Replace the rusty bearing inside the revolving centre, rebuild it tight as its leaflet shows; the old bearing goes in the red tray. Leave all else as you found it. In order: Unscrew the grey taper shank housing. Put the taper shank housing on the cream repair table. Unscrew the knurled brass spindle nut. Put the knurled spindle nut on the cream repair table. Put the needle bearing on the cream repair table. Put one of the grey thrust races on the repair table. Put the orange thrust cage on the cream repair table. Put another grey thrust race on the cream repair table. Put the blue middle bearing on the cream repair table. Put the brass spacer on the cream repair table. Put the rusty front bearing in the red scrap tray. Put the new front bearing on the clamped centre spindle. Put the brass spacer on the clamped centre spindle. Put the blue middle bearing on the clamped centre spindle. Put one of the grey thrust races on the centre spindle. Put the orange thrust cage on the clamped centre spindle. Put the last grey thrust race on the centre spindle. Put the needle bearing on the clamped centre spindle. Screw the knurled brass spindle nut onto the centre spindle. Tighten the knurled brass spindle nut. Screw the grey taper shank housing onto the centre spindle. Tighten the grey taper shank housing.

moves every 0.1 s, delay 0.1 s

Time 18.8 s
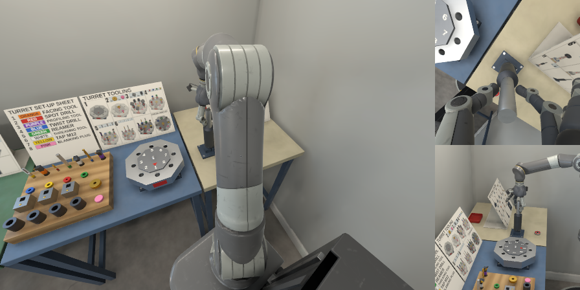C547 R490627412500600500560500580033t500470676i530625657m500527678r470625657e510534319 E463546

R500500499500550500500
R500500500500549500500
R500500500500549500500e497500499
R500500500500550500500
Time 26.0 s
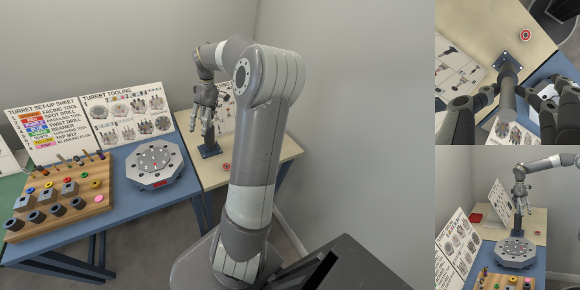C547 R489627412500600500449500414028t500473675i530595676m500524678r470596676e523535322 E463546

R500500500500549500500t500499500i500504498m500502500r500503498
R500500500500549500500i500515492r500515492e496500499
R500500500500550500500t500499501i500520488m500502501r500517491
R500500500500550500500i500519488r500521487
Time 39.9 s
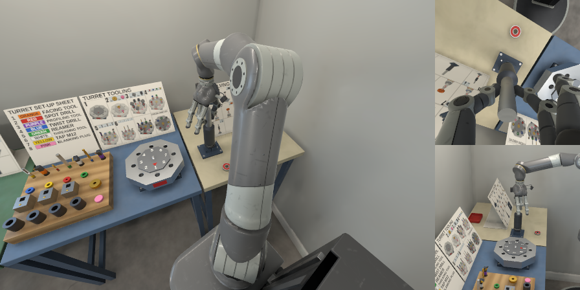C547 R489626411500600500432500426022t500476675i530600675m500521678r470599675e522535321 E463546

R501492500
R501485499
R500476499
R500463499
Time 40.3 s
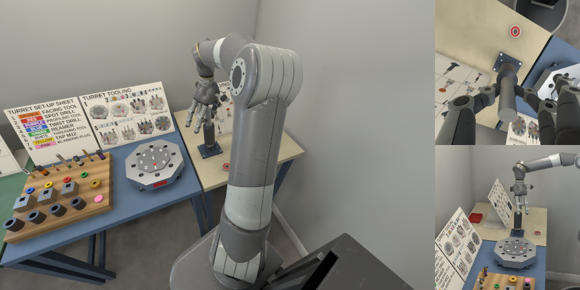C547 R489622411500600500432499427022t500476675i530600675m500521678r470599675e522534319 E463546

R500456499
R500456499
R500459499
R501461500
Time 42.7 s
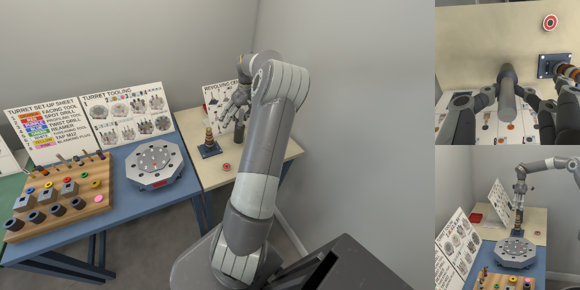C547 R531641431500600500405500469022t500476675i530600675m500521678r470599675e535547336 E463546

R500497499t500527488m500459478
R500500499t500512496m500481493
Rt500499500m500500501
R499499499t500498500m500502500
R499493499t500498500m500503500
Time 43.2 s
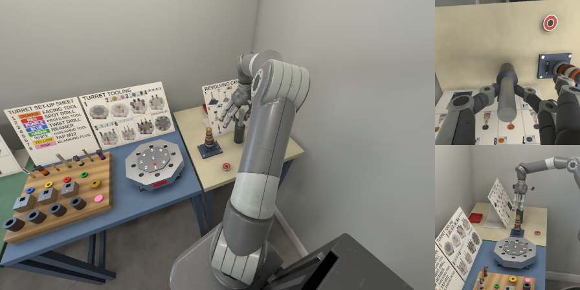C547 R531641432500600500405500469026t500473676i530600675m500522678r470599675e535547336 E463546

R499483499t500497499m500504499
R499468499t500494500i500510494m500507500r500511494
R500456499t500494500i500515491r500515491
R500449500t500496500i500515490r500513492
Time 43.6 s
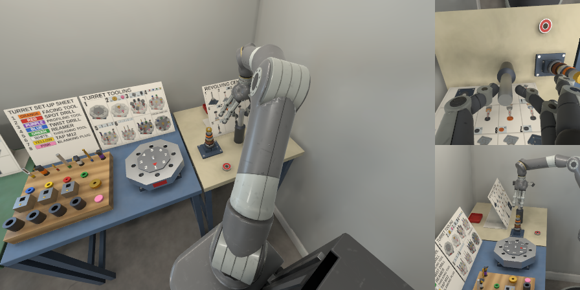C547 R531631431500600500405500468035t500469676i530604672m500527678r470605672e534545334 E463546

R500448500t500499500i500512491m500502500r500507495
R500448500r500505496
R500448499t500501500i500507494r500505496
R497451498r500505496
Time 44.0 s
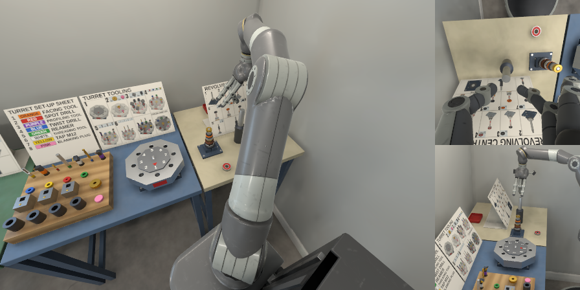C547 R531607431500600501405500468040t500466676i530615665m500530678r470615666e531543332 E463546

R493457497499502500500r500505496
R489473496499508500500r500505496
R487488495499517500500r500505496
R488498495500529500500r500505496e496495495
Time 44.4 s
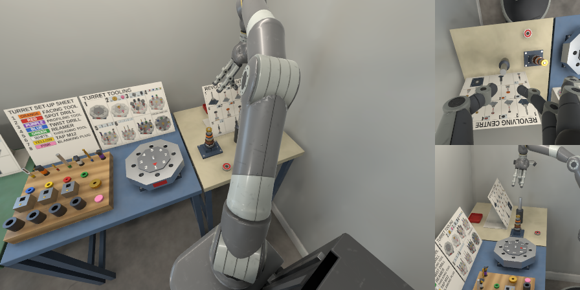C547 R527592430500600500403500477040t500467676i530616665m500530678r470619662e528543333 E463546

R490503495500539500500r500505496
R491505495500544500500
R490506495500545500500
R489508495500545500500r500502498
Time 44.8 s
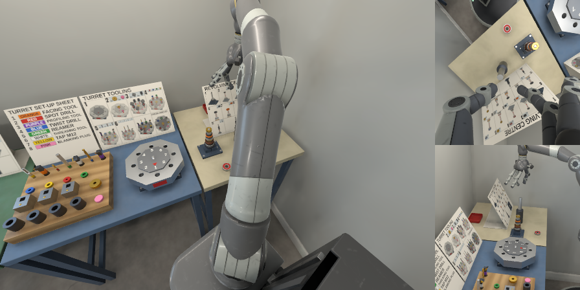C547 R522594427500600500410500544040t500467676i530616665m500530678r470623659e525540329 E463546

R489509495500544500500
R489511495500543500500
R488513494500543501500
R487514494500543501500
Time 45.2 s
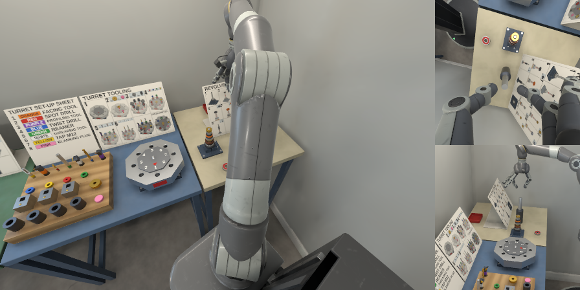C547 R517599425500600500457500590040t500467676i530616665m500530678r470623659e521538326 E463546

R487516494500543500500
R486517494501543500500
R485517493501542500500
R486517492500543500500
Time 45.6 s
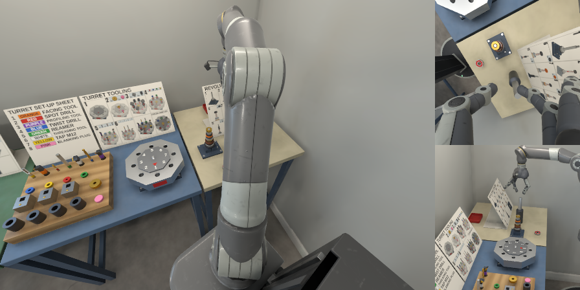C547 R512605422500600500513500599040t500467676i530616665m500530678r470623659e518536324 E463546

R486518494500543500500
R485518494500543500500
R486517493500543500500
R486517493501543500500
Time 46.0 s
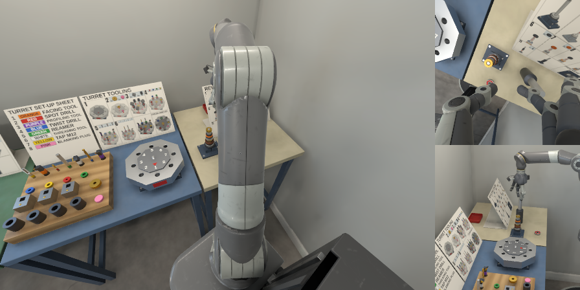C547 R505613419501600500571500570040t500467676i530616665m500530678r470623659e513535321 E463546

R486518494501543500500
R485518494500543501500
R485518494500543501500
R486518493500543500500
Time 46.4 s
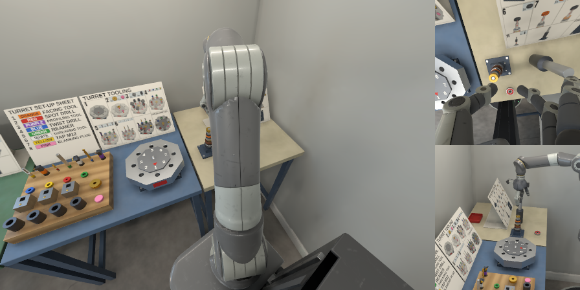C547 R499621416500600500599500511040t500467676i530616665m500530678r470623659e509534320 E463546

R486517493500544500500
R486517494501545500500
R488517495501545500500
R489518495500541500500
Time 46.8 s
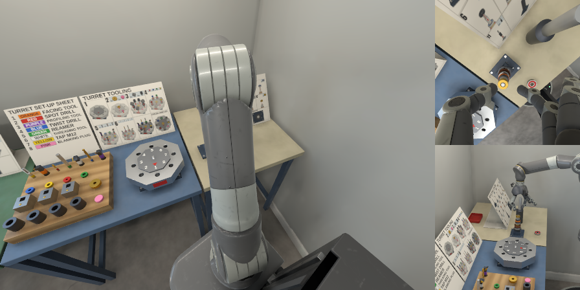C547 R493630413500600500579500439040t500467676i530616665m500530678r470623659e503534318 E463546

R491522495500526500500
R493525496500512500500
R496522498500504500500
R499516500
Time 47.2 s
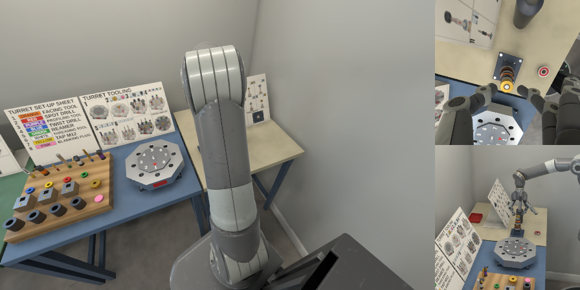C547 R490639411500600500561500421040t500467676i530616665m500530678r470623659e501535319 E463546

R500508500
hold
hold
R501499500t500505500i500509492m500495500r500502498
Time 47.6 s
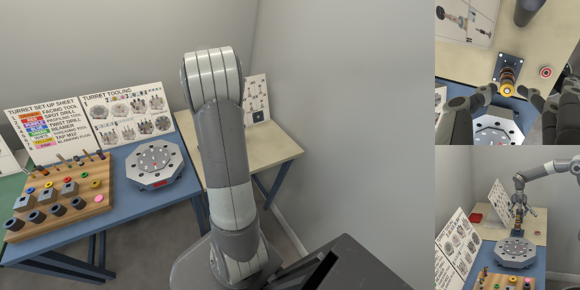C547 R489642411500600500561500421040t500467676i530616665m500530678r470623659e500536320 E463546

R501499500
Rm500495500
R500499500t500504500m500495500
Rt500504500m500495500
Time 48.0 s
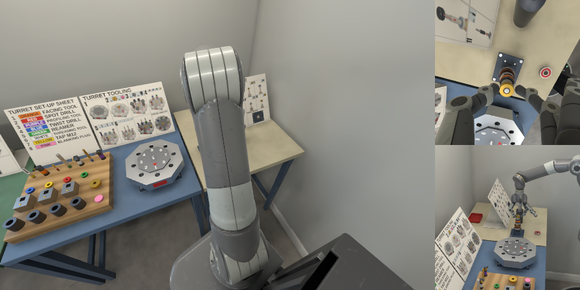C547 R490642411500600500561500421030t500471676i530620661m500525678r470622659e500536320 E463546

Rt500504500m500495500
Rt500500501m500499500
Rt500512496i500502498m500482493r500501499
Rt500524490i500499501m500464482r500497502
Rt500533484i500495504m500453472r500494505
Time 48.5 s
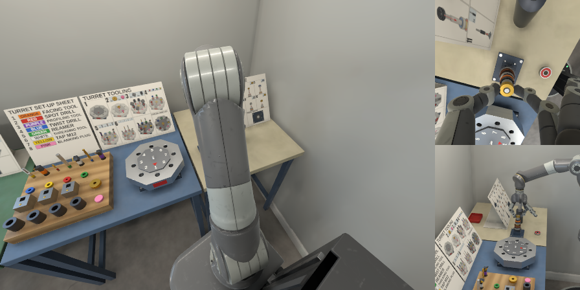C547 R490642411500600500561500421024t500474676i530620661m500521678r470621660e500536320 E463546

Ri500493505r500492506
Rt500532485i500493505m500454473r500494504
Ri500492505r500496503
R500499500500497500500i500492505r500499500
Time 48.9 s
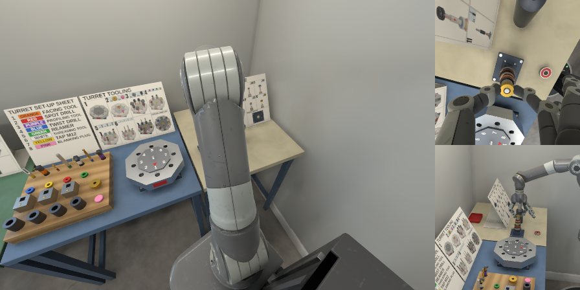C547 R490642411500600500561500421022t500475675i530611668m500520677r470607671e500536320 E463546

R500499500500479500500i500492505r500501499
R500499500500459500500i500492505
R500499500500450500500r500495503
R500499500500448500500
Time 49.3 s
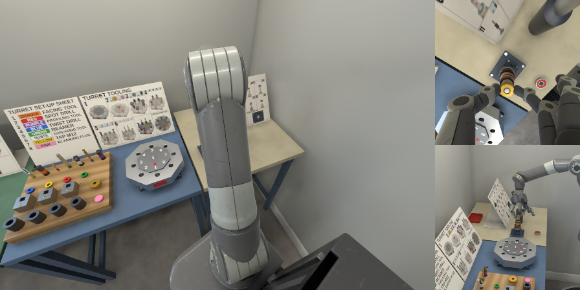C547 R490642412501600500592499461022t500475675i530601674m500520677r470607671e502536321 E463546

R500499500500448500500
R500499500500449500500
R500499500500449501500
R500499500500449501500
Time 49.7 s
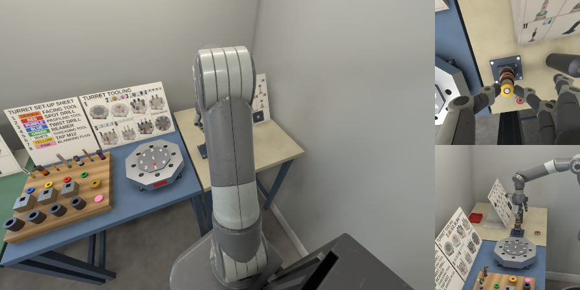C547 R490642412500600500592500538022t500476675i530600675m500521677r470603673e506536322 E463546

R500499500500449500500
R499499500500449500500e512500502
R499499500500449500500
R500499500500449500500
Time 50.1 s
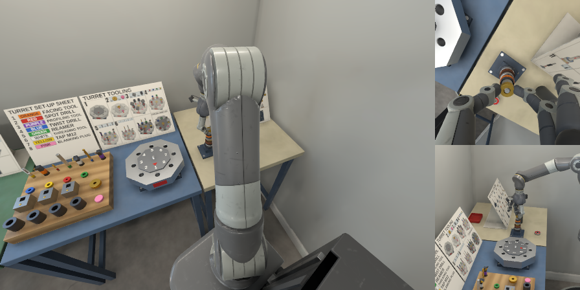C547 R490642412500600500547499588022t500476675i530600675m500521677r470603673e509536322 E463546

R499499499500449500500
R500499499499449500500
R500499499499449500500
R499499499500449500500
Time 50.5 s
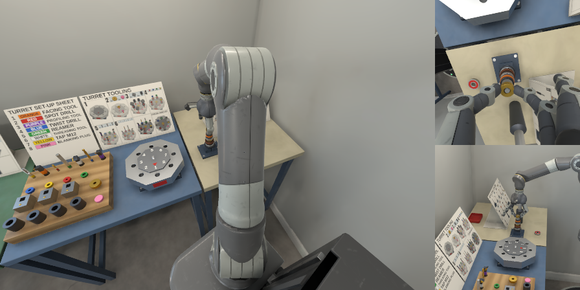C547 R489642412500600500471500596022t500476675i530600675m500521677r470603673e513536323 E463546

R500499499500449500500
R500499499499449500500
R500499499499449499500
R500499499500449499500
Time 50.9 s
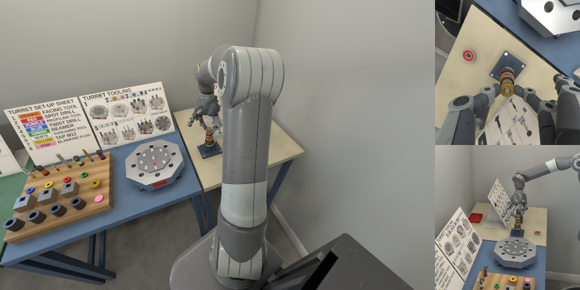C547 R489642412500600500412500548022t500476675i530600675m500521677r470603673e516536323 E463546

R500499499500449500500e512502502
R500499499500449500500
R500499499500449500500
R500499499500449499500
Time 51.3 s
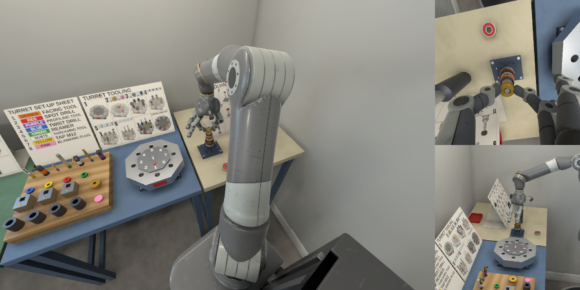C547 R489641411500600500404500471022t500476675i530600675m500521677r470603673e521537324 E463546

R500499499500449499500
R500499499500453500500
R500499499500471500500
hold
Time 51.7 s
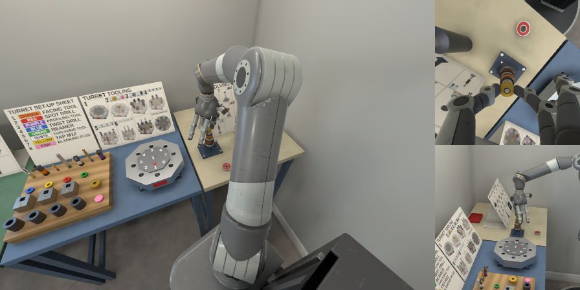C547 R489641411500600500447500415022t500476675i530600675m500521677r470603673e524538325 E463546

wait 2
Rt500517493m500474489
R500500499t500499500m500499500
Rt500499500m500501500
R500500500500503500500t500498500m500503500
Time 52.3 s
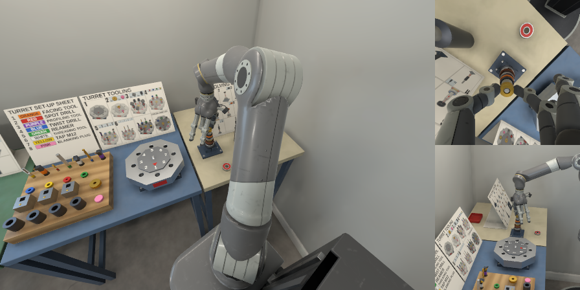C547 R489641411500600500449500414025t500473675i530600675m500521678r470603673e525538326 E463546

R500501500500521500500t500498500m500503500
R500500500500541500500t500498500
R499499500500549500500t500498500m500502500
R500500500500550500500i500502499m500502500r500501499
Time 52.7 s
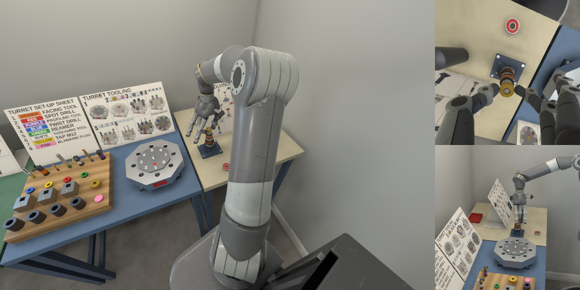C547 R489641411500600500419500442030t500471676i530600675m500525678r470603673e523537325 E463546

R501500501500550500500i500513492m500503500r500511493e494499499
R500500501500550500500i500518488r500514491
R500500500500550500500i500517488r500517488
R500500500500550500500i500510492r500509493
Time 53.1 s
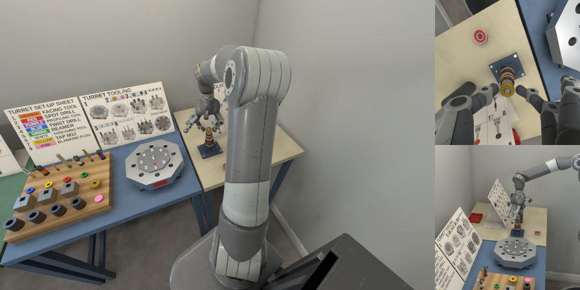C547 R489642412500600500401500515034t500470676i530614666m500527678r470614666e519537325 E463546

R500499500500550500500i500507494r500506495
R500500500500550500500i500505495r500505496
R500500500500550500500r500505496
R500500500500550500500
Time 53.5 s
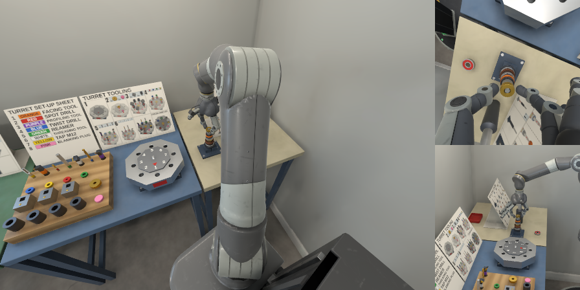C547 R489642412500600500440500580034t500470676i530623659m500528678r470622660e515536324 E463546

R501500500500550500500
R500500500500550500500
R500500500501550500500i500501500r500501499e495499498
R500500499501550500500
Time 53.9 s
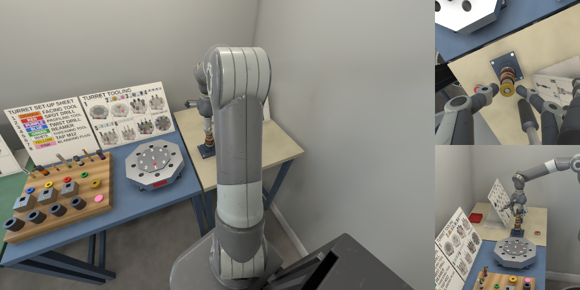C547 R489641412500600500512500599034t500470676i530624657m500528678r470624658e511536323 E463546

R501500499500550500500
R500499500500550500500
R500500500500550500500
R500500499500550500500
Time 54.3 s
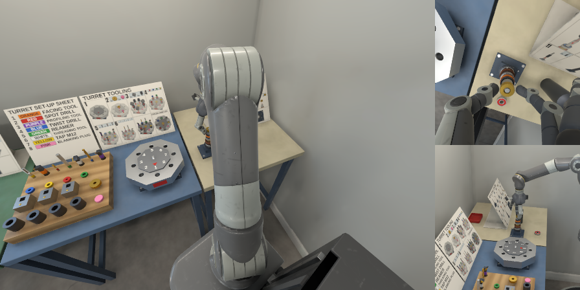C547 R490642412500600500584500554034t500470676i530625657m500528678r470625657e507535322 E463546

R500500499500550500500
R500500500501550500500
R500500500501550500500
R500499500500550500500
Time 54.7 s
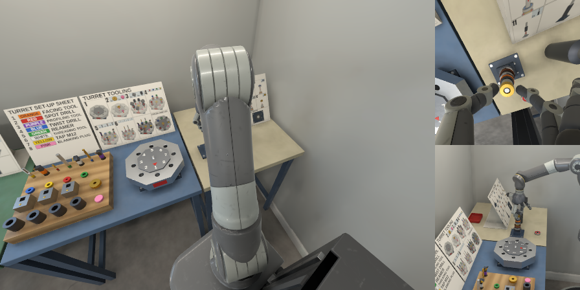C547 R490642411500600500599500490034t500470676i530625657m500528678r470625657e504535321 E463546

R500500500500550500500e494501500
R499500500500550500500
R500500499500550500500
R500500500500550500500
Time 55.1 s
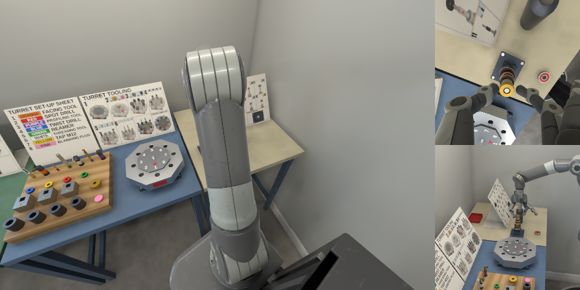C547 R490641411500600500564500423034t500470676i530625657m500528678r470625657e501536320 E463546

R500500500500549500500
R500500500500536500500
R500500500500516500500
hold
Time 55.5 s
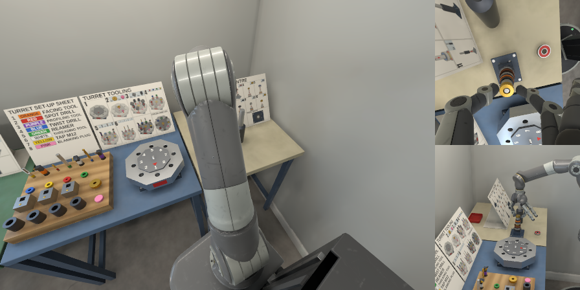C547 R490641411500600500508500400034t500470676i530625657m500528678r470625657e496536320 E463546

hold
hold
Rt500504500m500496500
hold
Rt500504500m500496500
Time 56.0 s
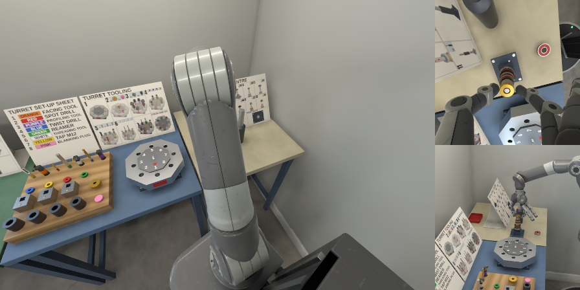C547 R490641411500600500508500400031t500472676i530625657m500526678r470625657e496536320 E463546

Rt500499500m500496500
Rt500499500m500496500
Rt500501500m500500501
Rt500514496i500498502m500481493r500496503
Rt500526490i500494505m500464482r500493506
Rt500533485i500492507m500453472r500493506
